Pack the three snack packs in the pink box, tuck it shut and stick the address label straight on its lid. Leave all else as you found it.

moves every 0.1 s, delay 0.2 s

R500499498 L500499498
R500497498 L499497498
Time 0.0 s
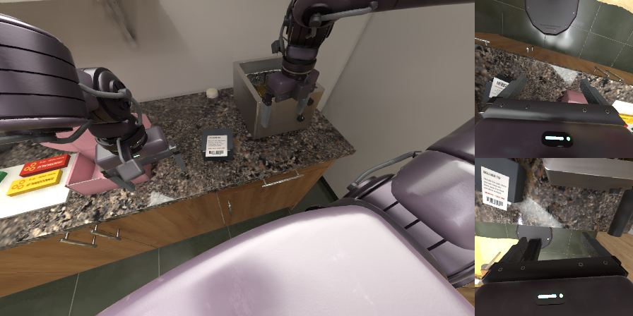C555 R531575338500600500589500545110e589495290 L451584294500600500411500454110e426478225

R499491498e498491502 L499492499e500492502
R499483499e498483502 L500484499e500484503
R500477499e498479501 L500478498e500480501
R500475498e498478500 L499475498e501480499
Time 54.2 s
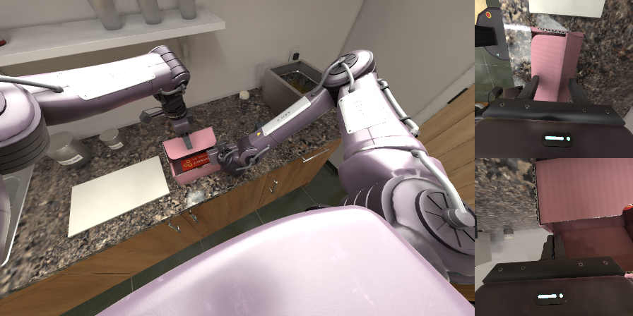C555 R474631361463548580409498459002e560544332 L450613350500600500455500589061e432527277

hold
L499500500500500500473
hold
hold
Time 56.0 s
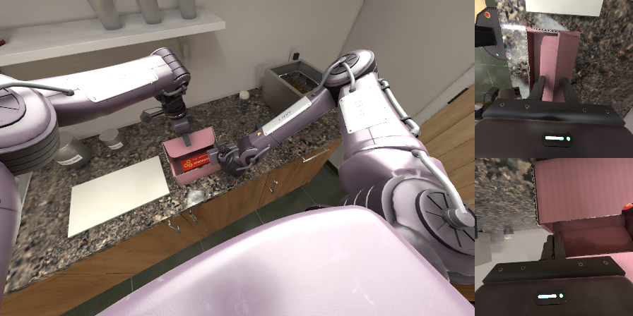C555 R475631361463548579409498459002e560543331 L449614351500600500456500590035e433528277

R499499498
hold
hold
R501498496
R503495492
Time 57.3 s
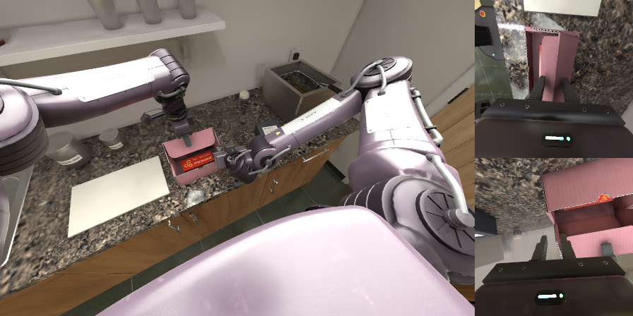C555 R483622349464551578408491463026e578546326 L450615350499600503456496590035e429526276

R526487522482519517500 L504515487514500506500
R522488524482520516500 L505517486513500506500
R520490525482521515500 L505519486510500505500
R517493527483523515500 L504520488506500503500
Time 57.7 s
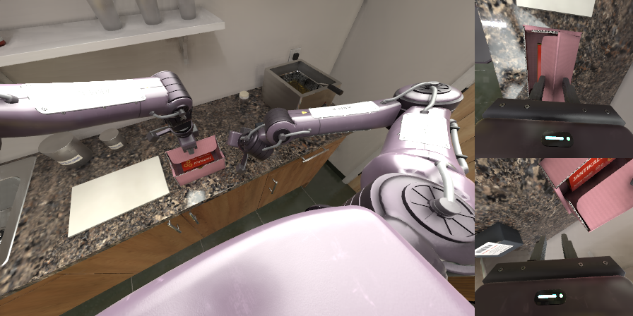C555 R497615358468564570409458498030e595551316 L452620346488596525458472586035e420523273

R515494527483523514500 L503517490
R513495527483523513500 L502513493499500499500
R513495527484523513500 L500508495498500499500
R512495525485521513500
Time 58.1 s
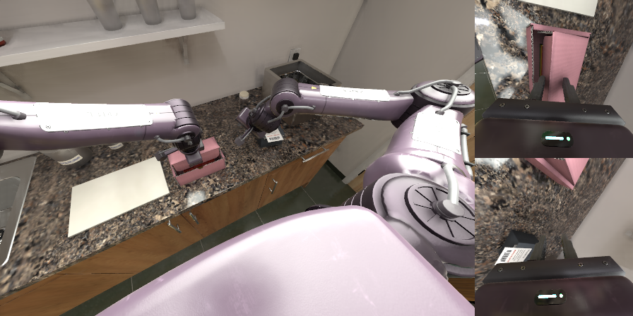C555 R505612370474575560428444540030e596549314 L454627341482592536459460582036e419526273

R510495519487517510500
R506496512491512507500 L499501498
R502497506496507504500
R501499502
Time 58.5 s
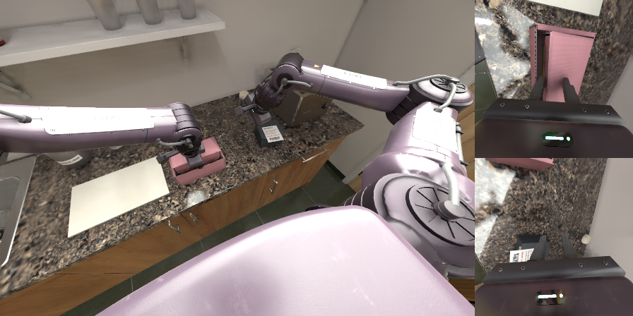C555 R510610381477584549456446572030e594548316 L454629340483592535459462583035e418527273

hold
R500499498
hold
L499501498499500500521
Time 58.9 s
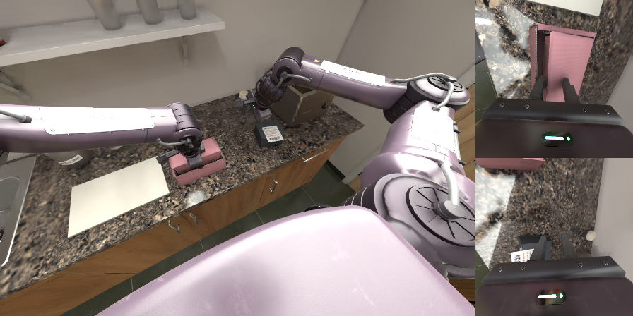C555 R511610383477585547462447576030e593548316 L454629340483592535459462583035e419527273

hold
hold
hold
hold
L499499499
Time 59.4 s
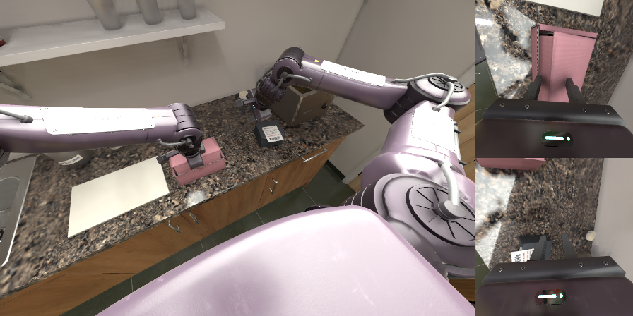C555 R511610383477585547462447576030e593548316 L454629340483593534459462583056e419527273

L500499497499500499500
L501501495498500499500
L503504492495500498500
L505507488492500496500
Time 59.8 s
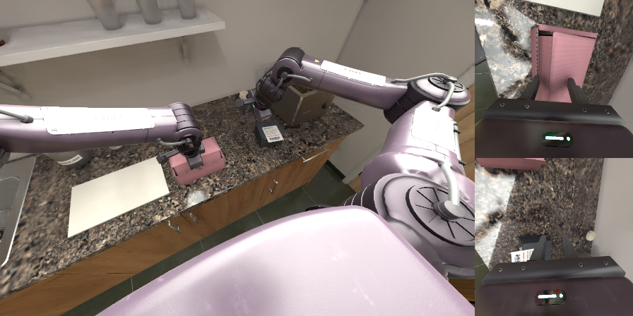C555 R511610383477585547462447576030e593548316 L454630340484593533459463583056e419527273

L506512486490500495500
L503515490490500494500
L502514494491500495500
L500510496493500497500
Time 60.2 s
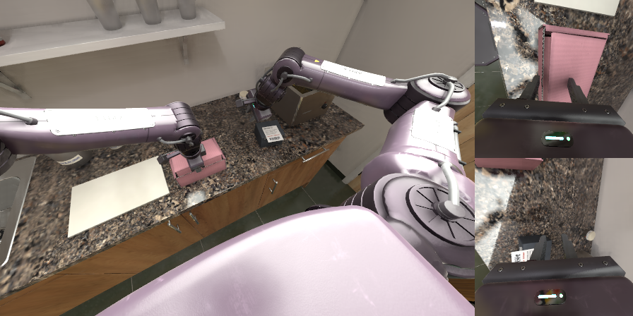C555 R511610383477585547462447576030e593548316 L456633336488597523457474587057e418529274

L500506497496500498500
hold
hold
R497502493502500501512 L500493498
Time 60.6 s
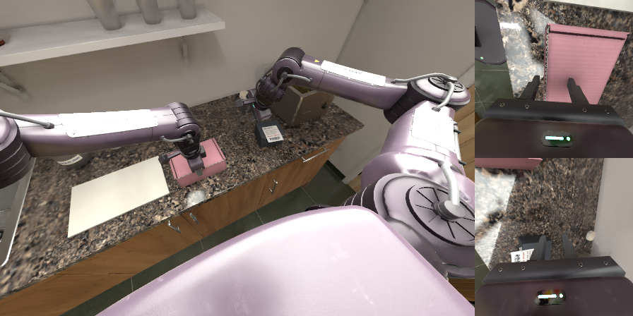C555 R511610383477585547462447576030e593548316 L457637335494599513456485589057e419533275

R493506486505500502500 L499485498499501500473e503491499
R489513476510500504500 L496478500499505500500e502485497
R484518467514500506500 L494477501499511500500
R481520462515500508500 L490482502499519501500
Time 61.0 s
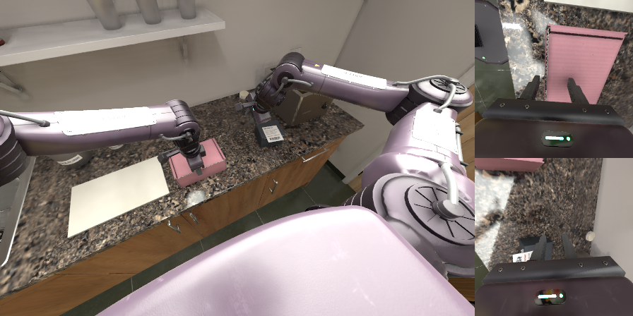C555 R510611381476583550463444574030e595549315 L457634334494599512457486589056e419531274

R480519461515500508500 L486489504498525501500
R485516468513501507500 L487494504498523501500
R490511477509501505500 L490496503498517500500
R492509482507500504500 L492496502498514500500
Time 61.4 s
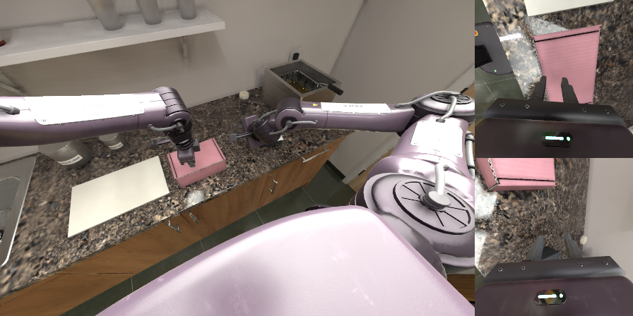C555 R502620366468567567470426560042e600554310 L453627336496599511482488598030e417525272

R491508482507499504500e493509505 L493495501499514500500
R492507483507500503500e489510510 L491495502499519501500
R493505485507500503500e485514513 L486494503498525501500
R495504490505500502500e486511511 L484492504498529501500
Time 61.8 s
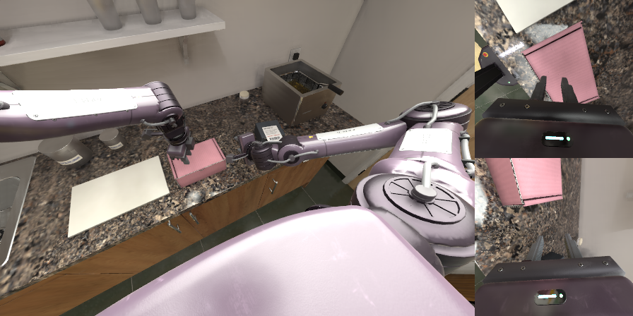C555 R498626357464557574475418551042e600557309 L449625338498600509507491599030e417523271

R498501496 L483492504497530501500e503499501
L484492505497531501500e500507503
L484492504497531501500e500508503
L484492504498529501500e503506504
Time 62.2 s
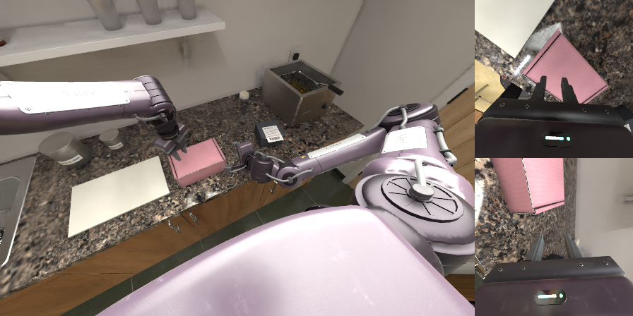C555 R497628353463551578477414546042e596561313 L443622340500600506548495588030e419520271

L485493503498528501500e505505504
L488494502498523501500e505507505
L492496501498515500500e504507504
L495498500499508500500
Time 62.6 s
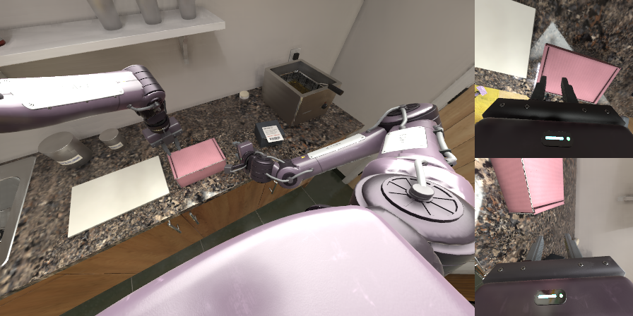C555 R497627353463551578478414546042e596561313 L436619343500600502582499558030e419522271

hold
hold
hold
hold
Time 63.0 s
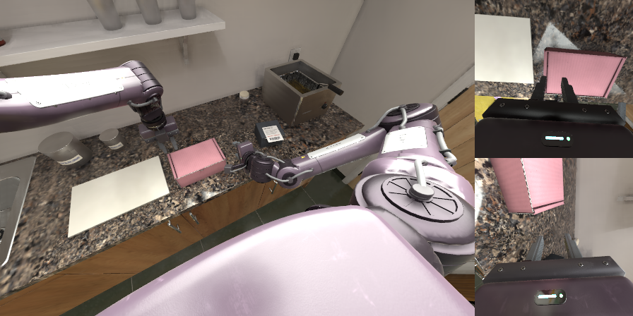C555 R497627353463551578478414546042e596561313 L434618344500600500589500545030e419523272

hold
R499500497
hold
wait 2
B501496494
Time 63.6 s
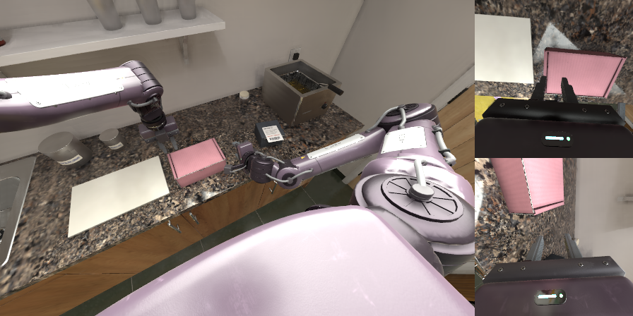C555 R497628353463551578478414546042e596561313 L434618344500600500589500545030e419523272

B503486479
B505474462
B506465449
B507462444
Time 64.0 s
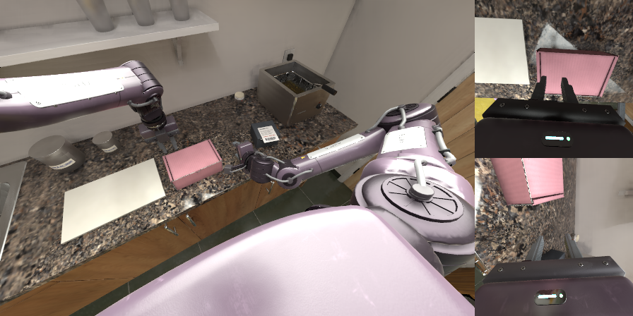C554 R498627353464551578477414545042e596561315 L435618344501600500589499545030e420523272

R504500500500500501500 B506464448
B505473460
L494498493 B503486479
hold
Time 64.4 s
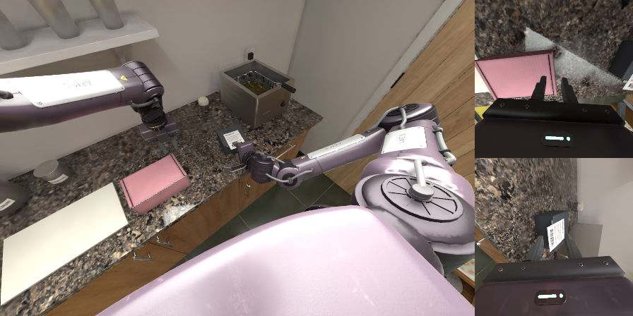C555 R496628352463551578479414546042e591561311 L433619343499600499589501545030e416523268

hold
hold
hold
hold
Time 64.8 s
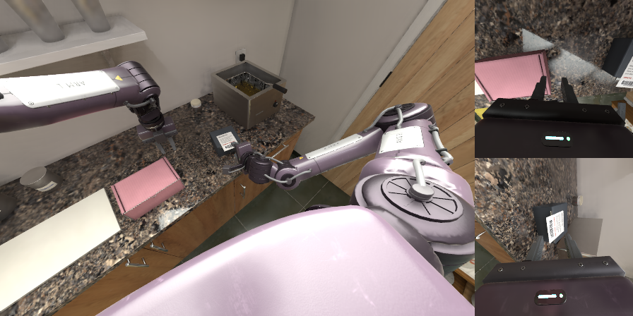C555 R495627352463551578478414545042e594562314 L432618343500600500589500545030e418523271

R505501500
hold
hold
hold
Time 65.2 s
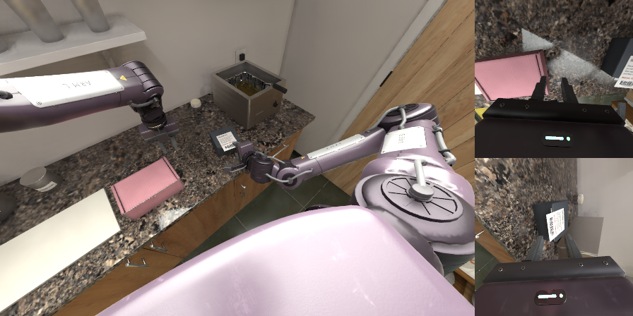C555 R497628353463551578478414546042e595561313 L434618344500600499589500545030e419523272

R499500498
R500502502
R498504506
R493508511
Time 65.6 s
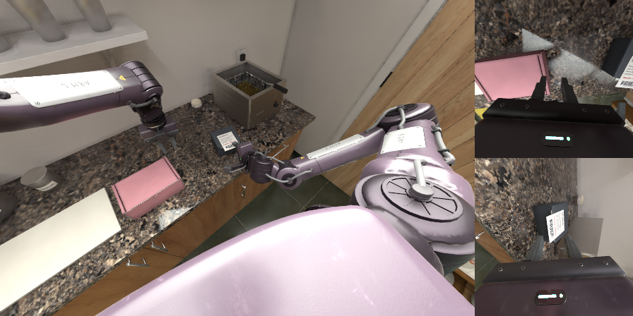C555 R497628353463551578478414546042e596562314 L434618344500600500589500545030e420523272

R489511516
R488511517
R491509515500500500460
R495506510500500500460 L500499498
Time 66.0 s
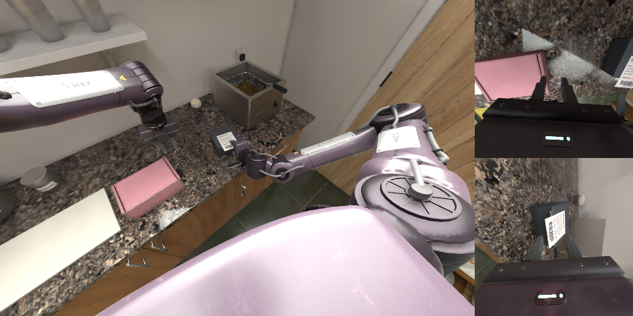C555 R493632360463550578478414545042e592563315 L434618344500600500589500545030e419523272

R497503505501499500460
R498501501
R500500499500500500465
hold
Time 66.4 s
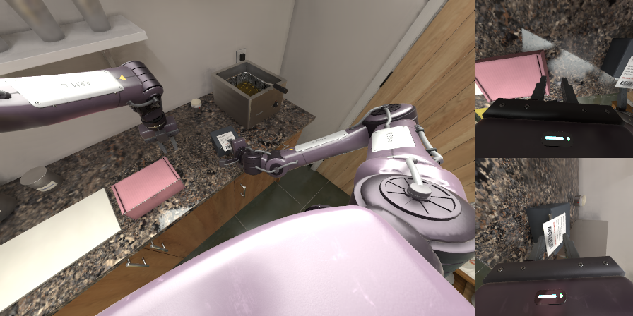C555 R491634364463550578478413545035e590564317 L434618344500600500589500545030e420523272

hold
R498502501500500500500
hold
hold
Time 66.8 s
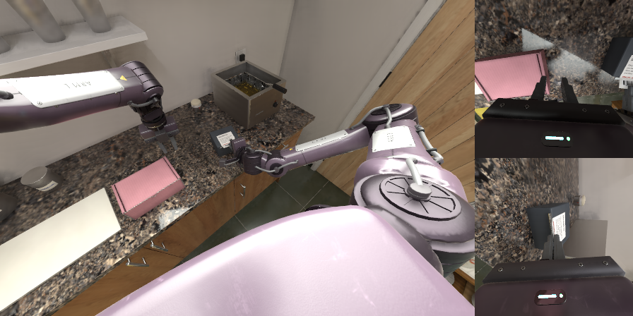C554 R491634364463550578478413545000e590564318 L434618344500600500589500545030e419524273

hold
R498498501 L493500494500499500500
R498493501 L485500488500498500500
R498482501 L474499478500496500500
R498473501 L466498469500495500500
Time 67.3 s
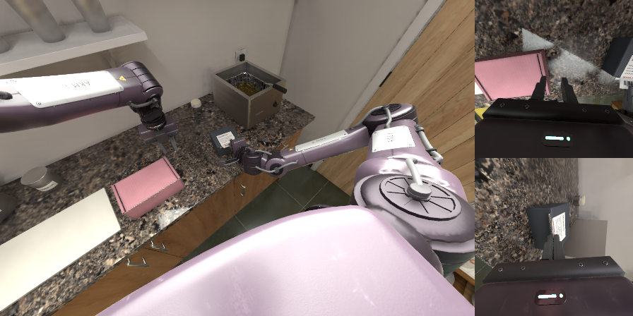C555 R491634364463550578478413545000e589564318 L432619343500600500589500546030e418523272

R499471498 L460498464501494500500e460499473
R499470495e507489497 L458499462501493500500e460502470
R494473493 L457499462500493500500
R486478490500499500500 L458499464499494500500e469504469
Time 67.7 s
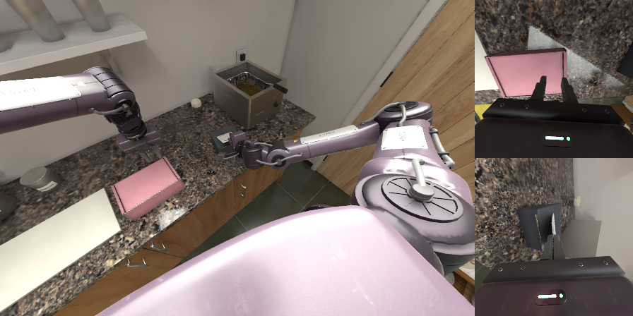C555 R491624364463550578478414545000e594561315 L419618331500600500585500552030e403521261

R476486484500497500500 L460500466500494500500e471509469
R467492479500497500500 L462501468500494500500
R459497473500497500500 L472500475500496500500
R454500469500496500500 L483500484499498500500
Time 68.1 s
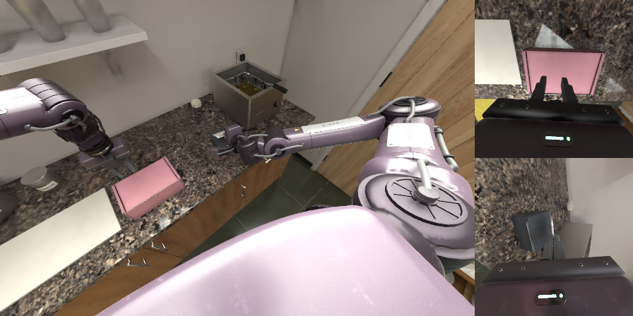C555 R485615360461550577478413545000e592559317 L401618316500600501580500561030e388522246

R453502469500495500500 L492499493
R453502469500495500500 L499499498500499500500
R454502469500496500500
R454502468500496500500
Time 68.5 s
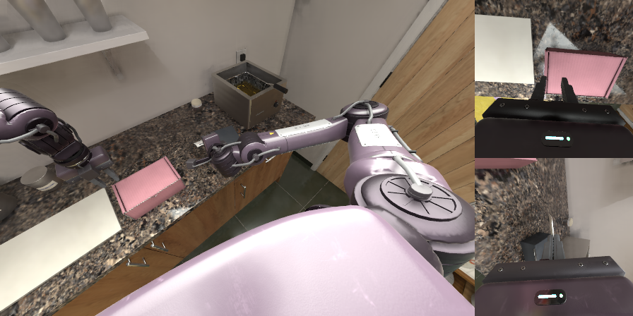C555 R465615348456550575475413543000e576568325 L392619309500600500577500564030e384523239

R453501467500495500500
R452501468500495500500
R453502468500496500500
R454501469500496501500
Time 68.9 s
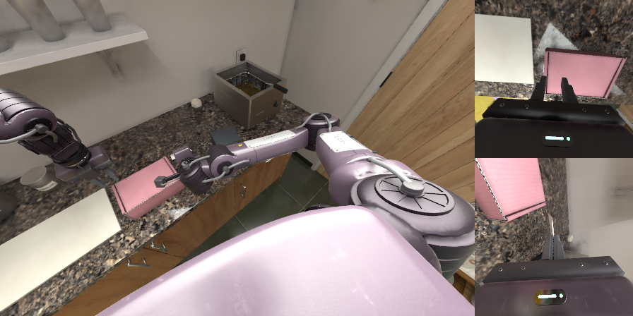C555 R444616334452550572472414542000e554579326 L392618309500600500577500564030e384523238

R456501470500495501500
R460501472500495500500
R471500479
R483500487500498500500
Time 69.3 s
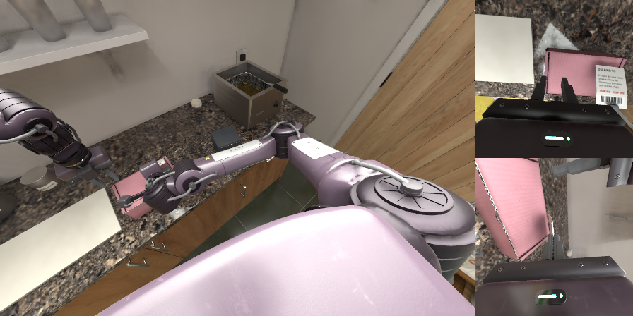C555 R423617321447550568469414540000e532583323 L392619309500600500577500564030e384523238

R494500494
hold
R502499500
hold
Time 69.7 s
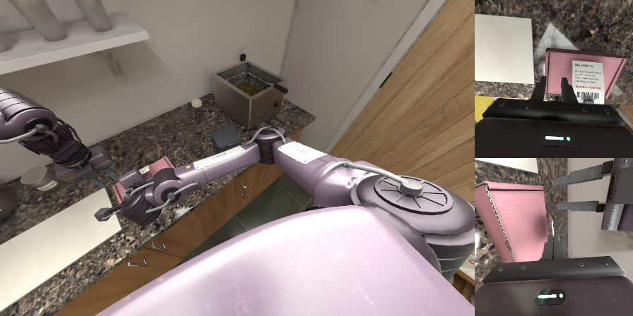C554 R414617314445551567467414539000e523584320 L392619309500600500577500564030e385523239

hold
hold
R502499500
R504499502 L503498500
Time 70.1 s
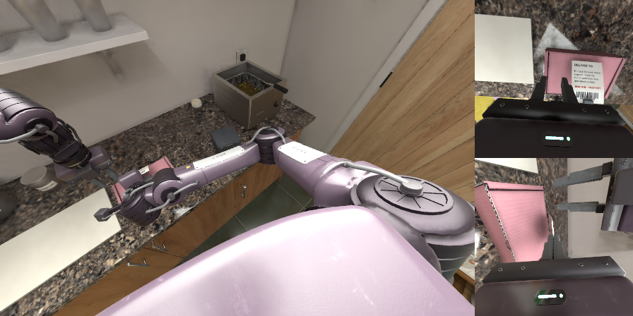C555 R413617314445550566467414539000e523584320 L392619309500600500577500564030e384523239

hold
L503499500
hold
hold
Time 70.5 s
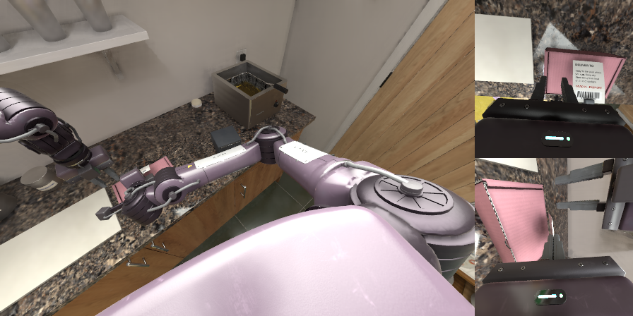C555 R414617315445550566468414539000e524584320 L393618309500600500577500564030e384523239

R502503498
R503507498501500501500 L502499500
R504512497 L504501503
R504515496 L508505507
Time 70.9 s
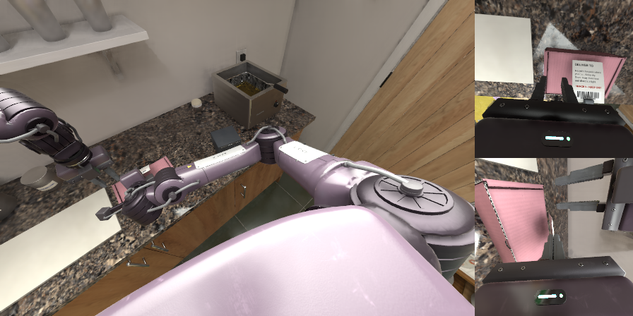C555 R414618315445551566467414539000e524584320 L393618309500600500577500564030e384523239

R505516495 L513510514
R506514495 L518514520
R506513495 L521517523
R505513495 L522518524
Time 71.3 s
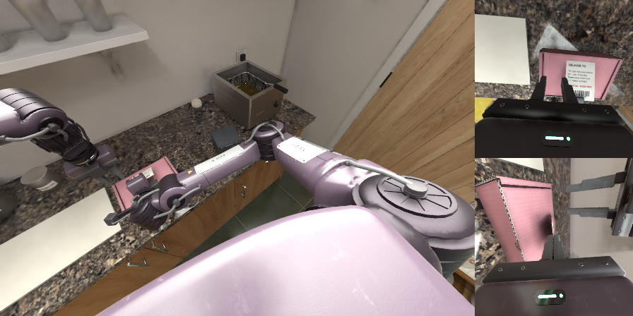C554 R415623314444549567468413538000e522581321 L395620312500600500577500564030e386524243

R504512496 L519518520
R504510496 L514517514
R503506497 L508515507
L504513502
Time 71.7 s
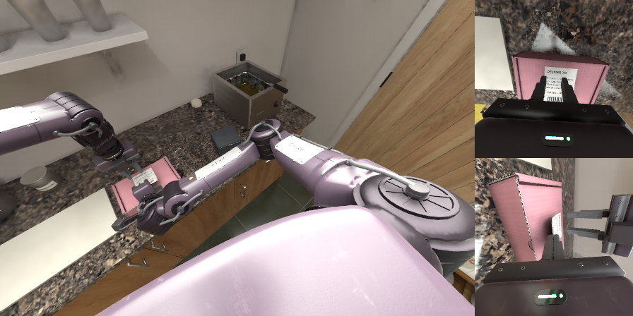C555 R417630311444549567468413538000e521579321 L404629323500600500577500564030e392530254

L501509499
L501505499
hold
hold
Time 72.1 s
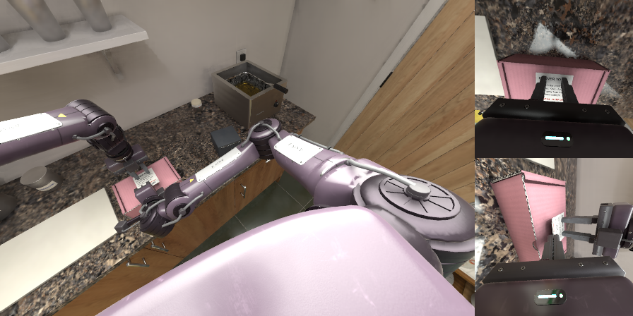C555 R417632311445549567468413538000e520579321 L406635325500600500577500564030e394533258

R501499499500500500512
hold
hold
hold
